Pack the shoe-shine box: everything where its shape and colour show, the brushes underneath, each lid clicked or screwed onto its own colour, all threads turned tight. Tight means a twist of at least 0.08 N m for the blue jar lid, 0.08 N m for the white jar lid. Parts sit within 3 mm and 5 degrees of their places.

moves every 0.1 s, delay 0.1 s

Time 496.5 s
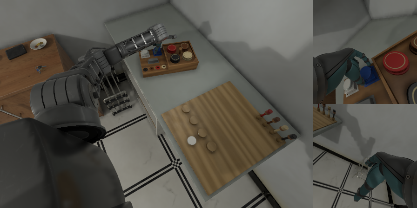C564 R586645141499600500595501530096t515488623i521606624m504606625r487607622e483598092 L504668435500600501523501403020t495477624i533430625m506455569r490458562e438613352 E572564

Lt515503500i486498500
Lt508494499i493507499
Lt504484498i499516498
Lt502481497i501518497
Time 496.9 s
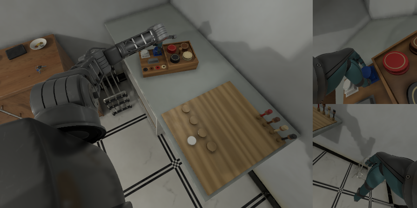C564 R586645141499600500595501530096t515488623i521606624m504606625r487607622e483598092 L504668435500600501523501403028t514483624i515425625m506455569r490458562e438613352 E572564

Lt498483497i503517497
Lt497483497i504517496
Lt496482497i505518496
Lt497481497i505518496
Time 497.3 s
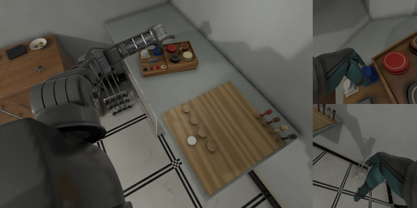C564 R586645141499600500595501530096t515488623i521606624m504606625r487607622e483598092 L504668435500600501523501403024t511480624i516428625m506455569r490458562e438613352 E572564

Lt497480497i504518495
Lt498478497i503519495
Lt500478498i502519495
Lt502478498i501519495
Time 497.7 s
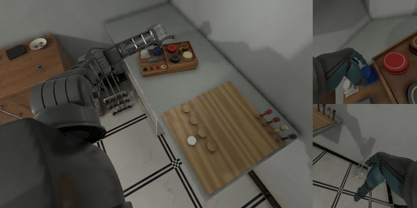C564 R586645141499600500595501530096t515488623i521606624m504606625r487607622e483598092 L504668435500600501523501403020t501478624i525431625m506455569r490458562e438613352 E572564

Lt505478499
Lt498498500i504500500
Lt497502500i504497500
Lt499504501i503496501
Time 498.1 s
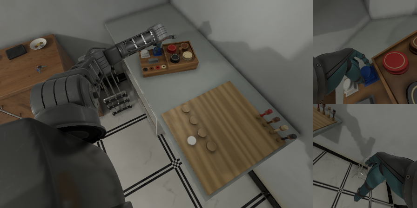C564 R586645141499600500595501530096t515488623i521606624m504606625r487607622e483598092 L504668435500600501523501403013t494473624i532436625m506455569r490458562e438613352 E572564

Lt504506500i497493500
Lt513508500i489491500
Lt519508500i483492500
Lt517505500i484496500
